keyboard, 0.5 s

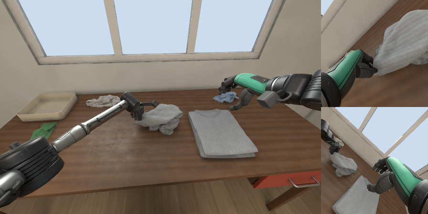R 232 255 374, -14 90 40, -32 -43 85, 52, tips 15 13 124, 21 80 126, 4 80 125, -12 81 122, -28 83 109. L -109 504 543, -1 100 1, 1 1 -100, 0, tips 14 -46 124, 23 -56 127, 4 -44 124, -13 -47 122, -28 -49 109. Base. Head -5 35. Camera 1400, 0 61 79, 100 0 0

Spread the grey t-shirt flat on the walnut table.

L> a11 r62 s16 i6
